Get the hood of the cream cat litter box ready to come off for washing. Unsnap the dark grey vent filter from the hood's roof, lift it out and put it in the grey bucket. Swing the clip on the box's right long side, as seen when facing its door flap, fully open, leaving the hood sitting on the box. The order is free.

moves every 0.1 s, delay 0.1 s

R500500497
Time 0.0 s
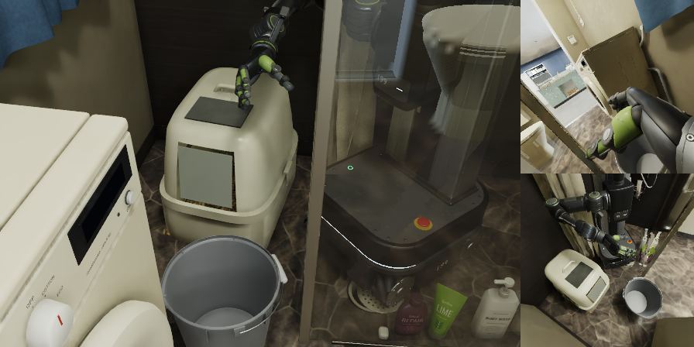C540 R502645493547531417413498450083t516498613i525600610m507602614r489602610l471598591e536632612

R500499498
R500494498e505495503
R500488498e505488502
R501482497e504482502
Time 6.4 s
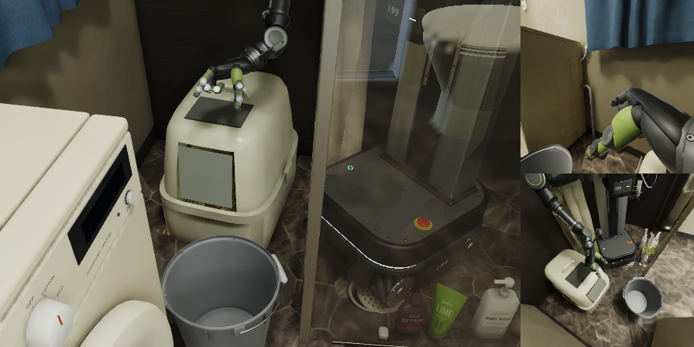C540 R471667522476566429405468502060t516498613i517600609m506550571r488546564l474544558e528596607

R486498533509504510500
R489496527507503508500
R491496520506502507500
R494497513504502505500
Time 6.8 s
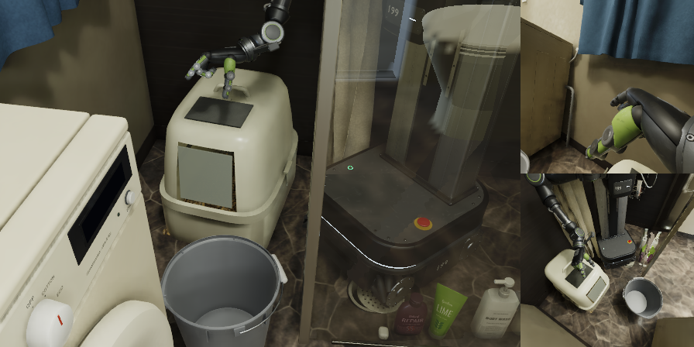C540 R465666537462570440411454502060t516498613i517600609m506550571r488546564l474544558e535596611

R497499506502501502500
hold
hold
hold
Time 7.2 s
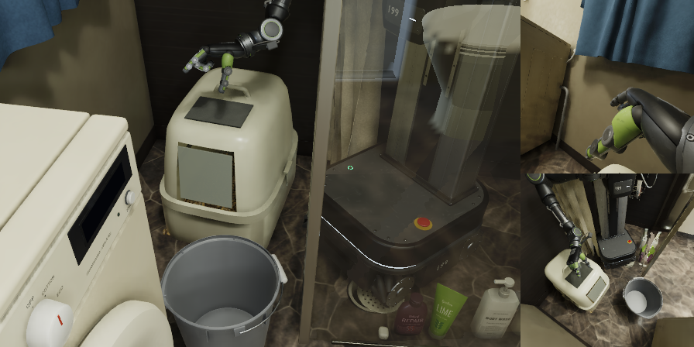C540 R463665541458571443413450501060t516498613i517600609m506550571r488546564l474544558e537595612

hold
R499500498
R499501497
hold
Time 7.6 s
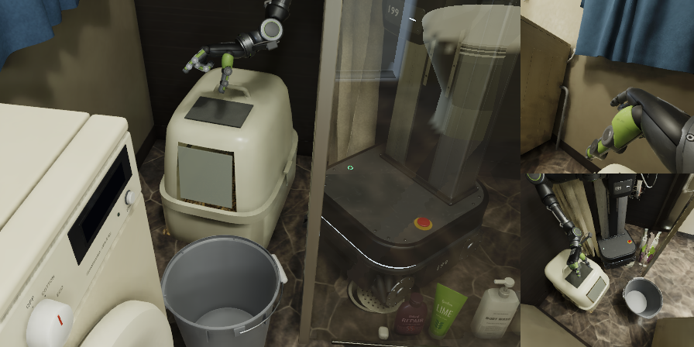C540 R463665541458571443413450502060t516498613i517600609m506550571r488546564l474544558e537595612

hold
hold
R500500498
hold
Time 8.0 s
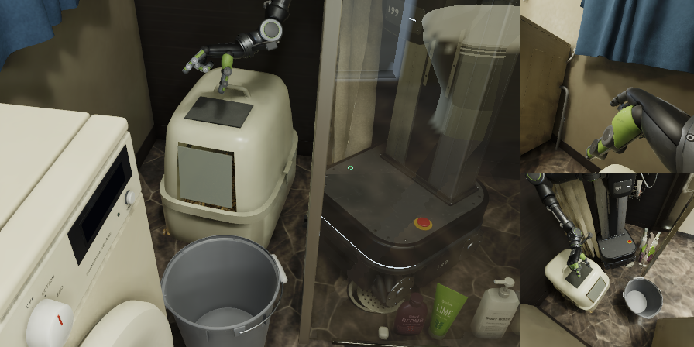C540 R463665541458571443413450502060t516498613i517600609m506550571r488546564l474544558e537596612

hold
hold
hold
hold
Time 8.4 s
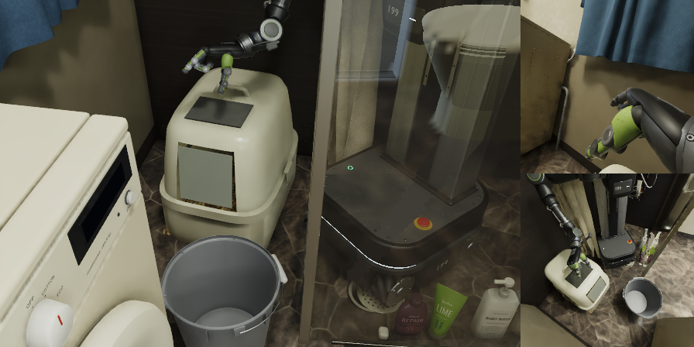C540 R463665541458571443413450502060t516498613i517600609m506550571r488546564l474544558e537596612

hold
hold
hold
hold
hold
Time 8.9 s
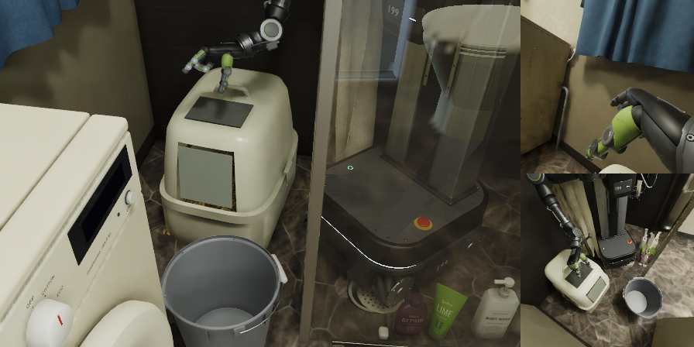C540 R463665541458571443413450502060t516498613i517600609m506550571r488546564l474544558e537596612

hold
hold
hold
hold
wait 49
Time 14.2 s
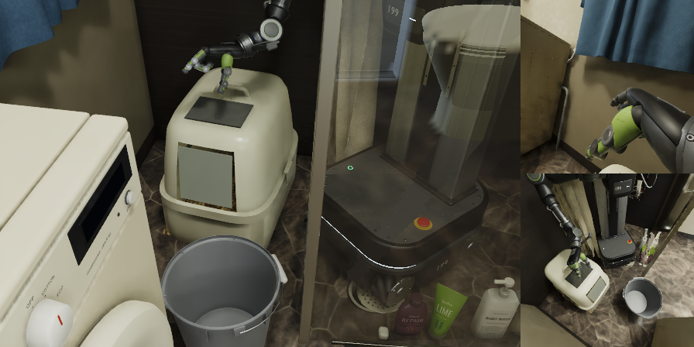C540 R463665541458571443413450502060t516498613i517600609m506550571r488546564l474544558e537596612

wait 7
R499504503503502501500t500501500i500498501
R498508507505504501500t500507500i500490498
R497513513508507502500t500510497i502482488
R496516518511509503500t501511493
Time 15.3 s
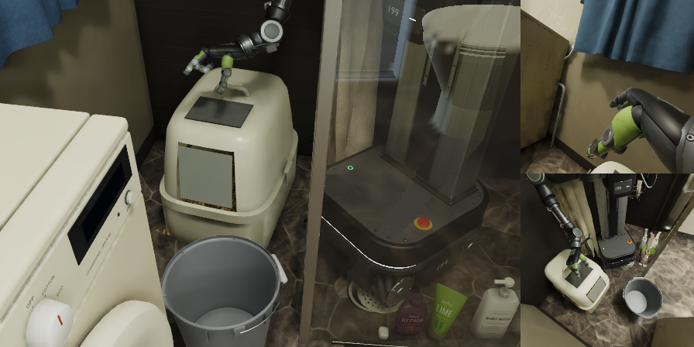C540 R462667543455573448414449503053t516502614i517592609m506550571r488546564l474544558e536596612

R495519521513510503500t502512487i502491490
R494521522514511503500t502512486i500498497
R494522523514511503500t501511490i500496500
R494522523514511503500t500507497i500499500
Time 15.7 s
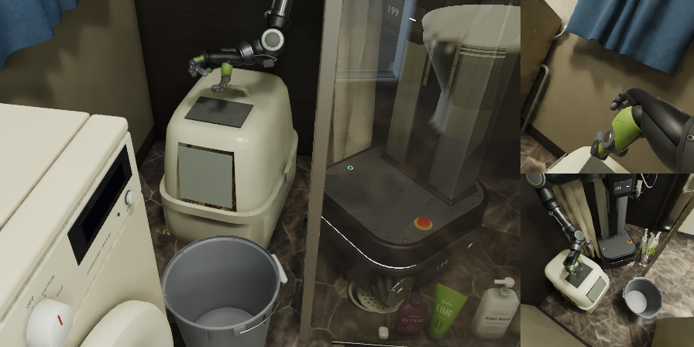C540 R460676554445578470417444505031t518518600i519580597m506550571r488546564l474544558e532596609

R495522523514511502500t500503501i501493499m500500499r500500499l500500499
R497520521513511500500t500501499i500498500m500499500r499500500l501500500
R502517518511510496500t500503498i500496500m500500499
R506515516509509491500t501513494i501490497m500500498r500500498l500500499
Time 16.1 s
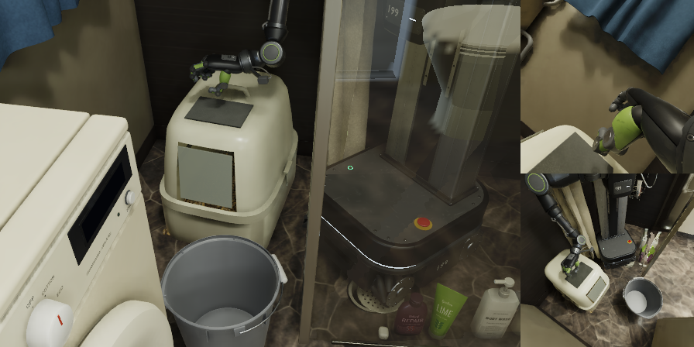C540 R458684564442581494419442507023t518523599i520575597m506550570r488546563l474544558e524598603

R508512513507509488500t500502499i500499500m500501500r501500500l499500500
R510511512505509486500i500503501m500500501
R511510511505508484500r500500501l500500501
R512510511505508484500
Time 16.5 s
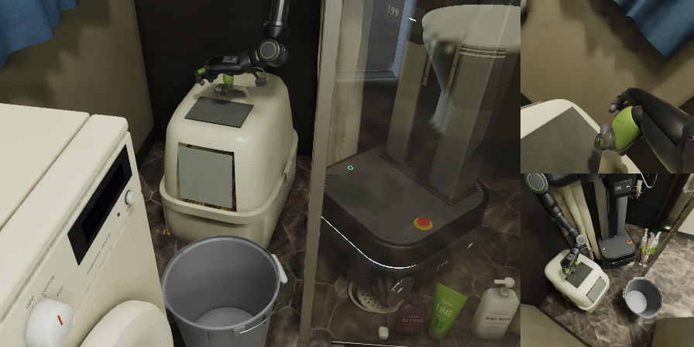C540 R463690571458590509411457514019t518527597i520574597m506550570r488546563l474544558e524597604

R512510511505508484500
R511510511504508485500
R511510512504508484500
R511511512505508484500
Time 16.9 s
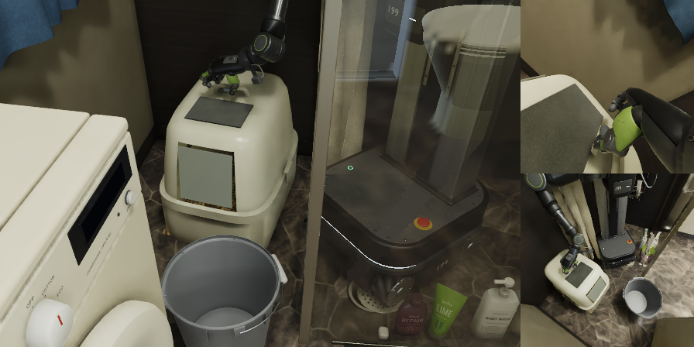C540 R469694576481597518405477522021t518525597i520575598m506550571r488546563l474544558e527597606

R510510511505507485500
R510509510504507487500
R508507507503506490500
R505505504503504492500
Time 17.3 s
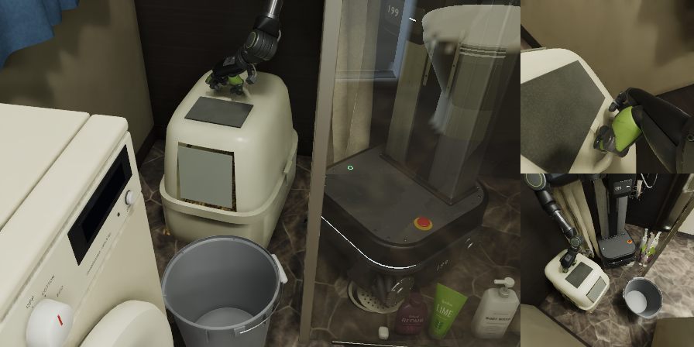C540 R474698581504597525405495532021t518525597i520575598m506550571r488546564l474544558e526596606

R502503502
hold
hold
R500500499
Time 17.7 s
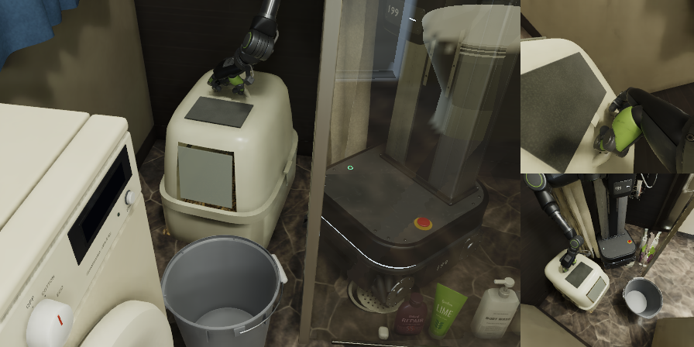C540 R475699582509596526406500534021t518525597i520575598m506550571r488546564l474544558e525596605

hold
hold
hold
hold
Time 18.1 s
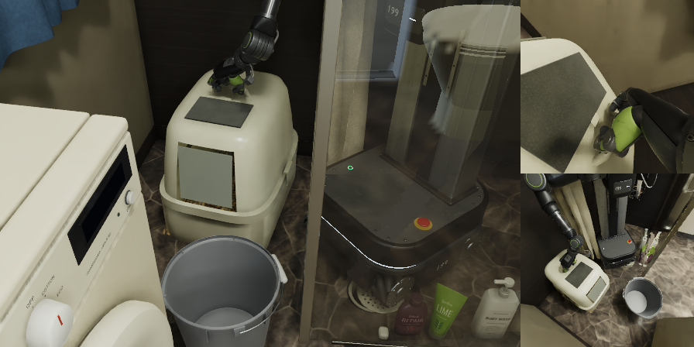C540 R475699582509596526406500534021t518525597i520575598m506550571r488546564l474544558e525596605

hold
R500501499
R500502499e498496499
Re494492495
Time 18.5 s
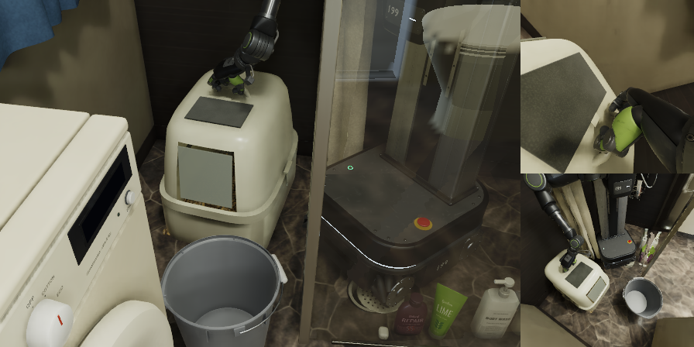C540 R475699582509596526406500534021t518525597i520575598m506550571r488546564l474544558e525596605

Re491488492
Re489487490
Re489487489
R499500499e490488489
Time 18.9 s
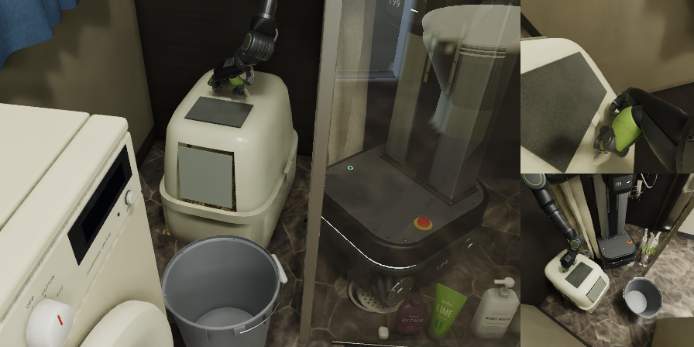C540 R475699582509596526406500534021t518525597i520575598m506550571r488546564l474544558e521592601

Re492489490
Re492489489
R500500499e493491490
Re496493494
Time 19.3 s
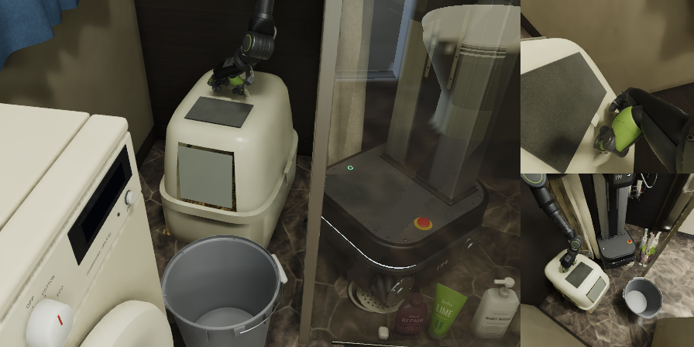C540 R475699582509596526406500534021t518525597i520575598m506550571r488546564l474544558e516588595

hold
hold
hold
hold
